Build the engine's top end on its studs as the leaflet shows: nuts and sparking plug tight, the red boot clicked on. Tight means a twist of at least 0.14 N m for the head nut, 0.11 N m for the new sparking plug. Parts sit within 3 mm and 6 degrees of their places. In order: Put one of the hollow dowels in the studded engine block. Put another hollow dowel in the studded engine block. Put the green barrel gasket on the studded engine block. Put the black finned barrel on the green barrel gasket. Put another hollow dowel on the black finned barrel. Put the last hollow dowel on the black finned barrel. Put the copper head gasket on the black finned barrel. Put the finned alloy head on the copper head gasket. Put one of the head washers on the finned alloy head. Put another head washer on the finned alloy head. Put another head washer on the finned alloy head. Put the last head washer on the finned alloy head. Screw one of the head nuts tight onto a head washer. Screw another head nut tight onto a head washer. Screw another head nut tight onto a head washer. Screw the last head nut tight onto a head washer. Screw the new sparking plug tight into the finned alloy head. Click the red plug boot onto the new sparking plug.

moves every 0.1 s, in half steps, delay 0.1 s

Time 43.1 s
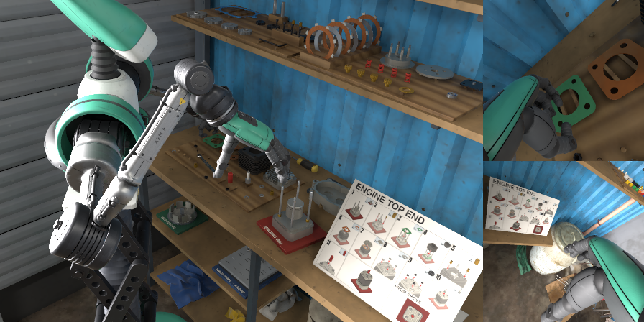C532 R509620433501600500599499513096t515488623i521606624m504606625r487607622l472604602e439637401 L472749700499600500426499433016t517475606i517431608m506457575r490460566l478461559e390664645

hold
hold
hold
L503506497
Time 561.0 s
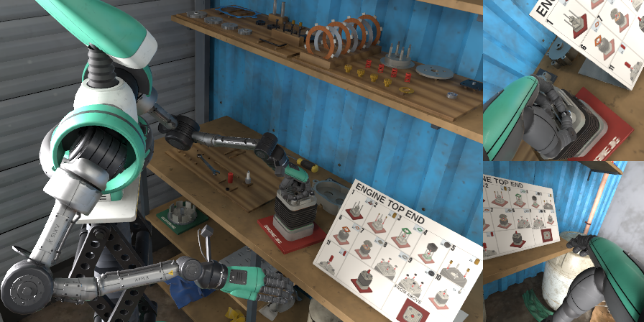C532 R524720456547581536588460474096t515479618i521615619m504616620r488616616l472611597e402681413 L551719548500600500402500481003t521466607i518442609m506454562r490457556l478459551e457687592

Lt500502500i499498500
Lt500502500i499497500
Lt500501500i500499500
L498498501t500503500i500495500m500501502r500501501l500501501
L497494503501500502500t498502500i500496499m500502506r500501502l501503503
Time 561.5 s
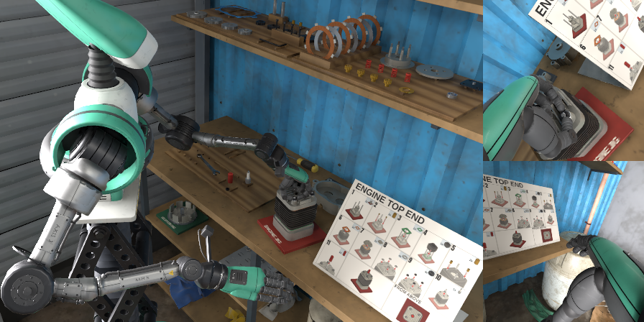C532 R524720456547581536588460474096t515479618i521615619m504616620r488616616l472611597e402681413 L551719548500600500402500482006t521468607i518439609m506454562r490457556l478459551e457687592

Lm500502507r500501505l501502505
Lt498500500i500500499m500501507r500501504
Lm500500506r500501507
Lt499500500r500501505l500499503
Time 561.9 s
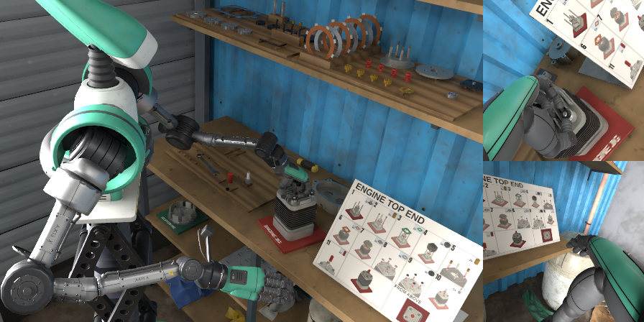C532 R524720456547581536588460474096t515479618i521615619m504616620r488616616l472611597e402681413 L551719549500600501402500482009t519470607i518436608m506457570r490459560l479461555e457687592

L500498500r500501504
L500490500l500500502
L500476500t499501500i499499500l500500502
L495474507t499502500i499498500
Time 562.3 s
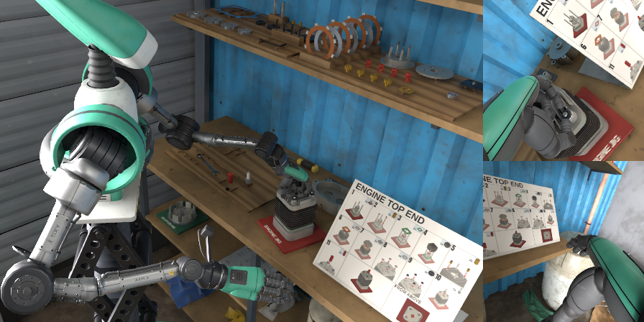C532 R524720456547581536588460474096t515479618i521615619m504616620r488616616l472611597e402681413 L551718549500600501402500482009t518470607i518436608m506457574r490460566l478460558e457687592

L487484516l500500501
L473490533500496500500i500499500
L457488552498492501500
L440490575498490501500
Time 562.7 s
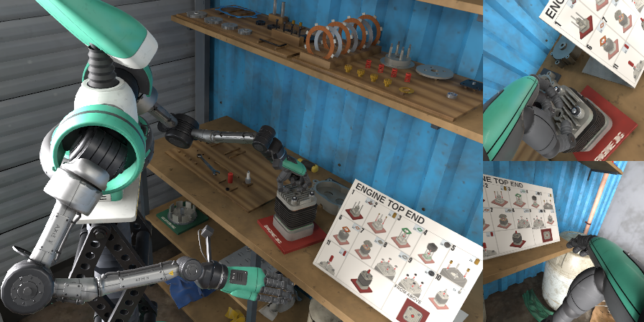C532 R525720456547581536588460474096t515479618i521615619m504616620r488616616l472611597e402681413 L548714552500600501402500481012t517472607i517434608m506457574r490460566l478461559e456687595

L428494588500488500500
L423506594500486500500
L423522594500486500500
L425540590501488502500e405484567
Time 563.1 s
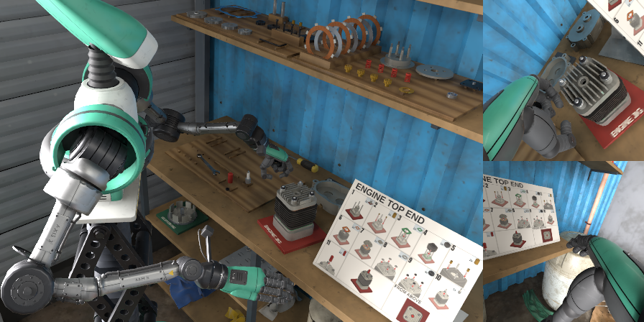C532 R524720456547581536588460474096t515479618i521615619m504616620r488616616l472611597e402681413 L534713569501600500404500472012t517472607i517434608m506457574r490460566l478461560e441688609

L428556588501488502500
L429566586500488503500
L431570585498488501500
L431570585500490500500
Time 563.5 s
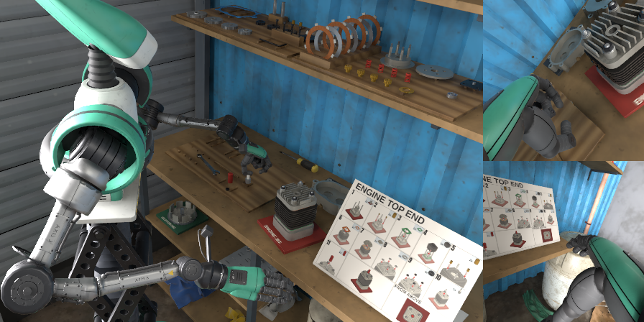C532 R524720456547581536588460474096t515479618i521615619m504616620r488616616l472611597e402681412 L517726591500600500407500463012t517472607i517434608m506457574r490460566l478461560e416682623

L431570585500490500500
L432570581500488500500
L437570577500488500500
L446564567503490500500
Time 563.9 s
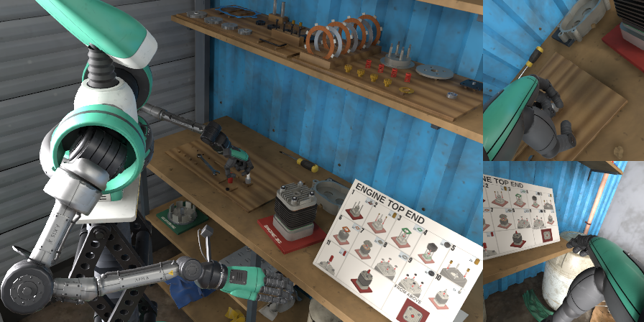C532 R524720456547581536588460474096t515479618i521615619m504616620r488616616l472611597e402681412 L504739606500600499410500456012t517472607i517434608m506457574r490460566l478461560e404675628

L457554552501494502500
L475540532500496500500
L487526516
L495514507
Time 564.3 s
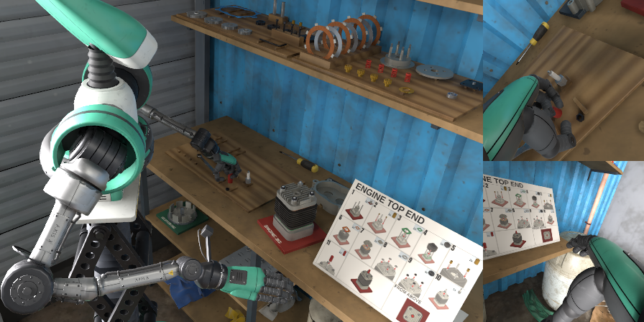C532 R524720456547581536588460474096t515479618i521615619m504616620r488616616l472611597e402681413 L495751617500600499412500452012t517472607i517434608m506457574r490460566l478461560e397671629

L498506501
hold
hold
L503506495500496500500
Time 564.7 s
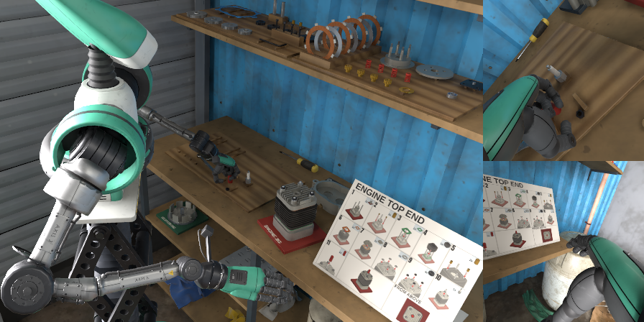C532 R524720456547581536588460474096t515479618i521615619m504616620r488616616l472611597e402681413 L495753618500600500413500451012t517472607i517434608m506457574r490460566l478461560e397672629

L508514488500494500500e508520488
L510524484500494500500
L508532485501494502500
L504530489
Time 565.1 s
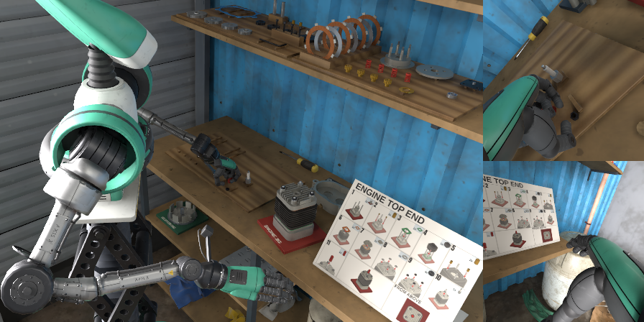C532 R524720456547581536588460474096t515479618i521615619m504616620r488616616l472611597e402681413 L496755616500600500414500449012t517472607i517434608m506457574r490460566l478461560e398676626

L502526496
L501512502
L500504500
hold
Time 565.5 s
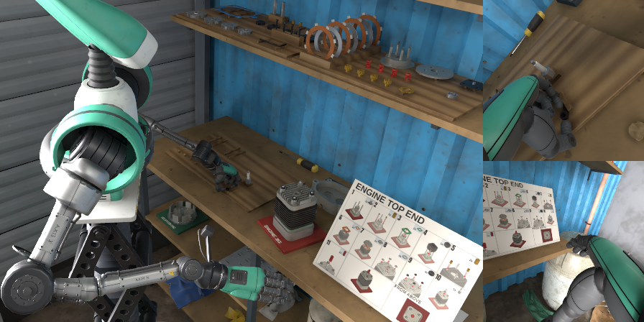C532 R524720456547581536588460474096t515479618i521615619m504616620r488616616l472611597e402681413 L497760615500600500415500447012t517472607i517434608m506457574r490460566l478461560e399680623

hold
hold
hold
hold
L502502499
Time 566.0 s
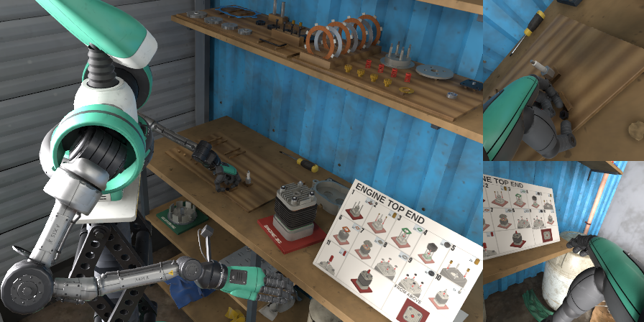C532 R524720456547581536588460474096t515479618i521615619m504616620r488616616l472611597e402681413 L496760615500600500415500447012t517472607i517434608m506457574r490460566l478461560e399680623

hold
hold
L502502499500500500500
Lt500497500i500502500
Lt500495500i500505500
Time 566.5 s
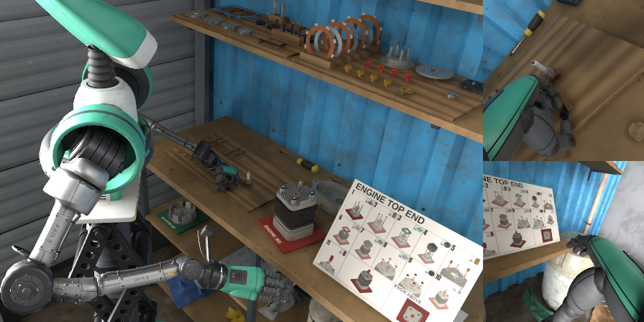C532 R524720456547581536588460474096t515479618i521615619m504616620r488616616l472611597e402681413 L497760615500600500415500447011t517472607i517434607m506457574r490460566l478461560e399680623

hold
L499502498i500505500
Li500505500
Lt500499500i500505500
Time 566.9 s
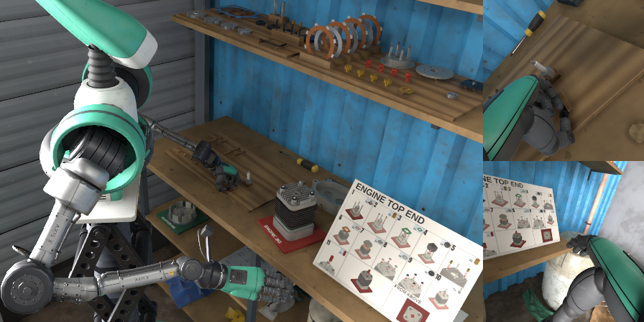C532 R524720456547581536588460474096t515479618i521615619m504616620r488616616l472611597e402681413 L497760615500600500415500447005t517467607i518438608m506457574r490460566l478461560e399680623

Lt500498500i500505500
Lt500497500i500505500
Lt500501499i500501499
Lt501499498i501503498m500500499r500499499l501500499
